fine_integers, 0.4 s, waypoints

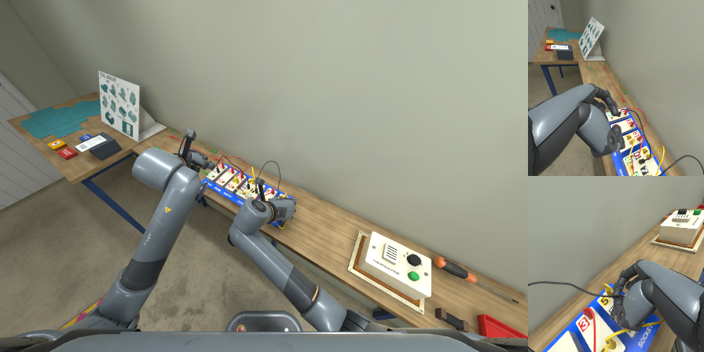R 501 -64 73, 73 5 -69, -9 -98 -18, 0, tips 15 38 106, 24 48 106, 6 45 63, -14 43 56. L 542 178 228, 46 -55 -70, -64 -75 16, 7, tips 17 -30 108, 25 -63 109, 6 -44 75, -13 -40 67. Base. Head 0 48. Camera 125 1 623, 67 0 -74, 0 -100 0
50052,-6382,7323,-27641,2361,-11816,0,1539,3781,10630,2407,4782,10556,560,4519,6310,-1354,4268,5637,54211,17794,22840,24393,-8154,9301,680,1732,-3001,10768,2539,-6258,10852,560,-4403,7465,-1312,-4046,6678,0,0,0,-15,8361

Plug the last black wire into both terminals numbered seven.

50315,-6551,5735,-27748,2376,-11640,0,1879,4835,10176,2344,4211,10218,560,4521,6300,-1344,4272,5628,54463,17738,22739,24404,-8148,9268,679,1727,-2960,10712,2513,-6305,10856,560,-4345,7417,-1323,-4045,6688,-5,0,-3,-17,8363
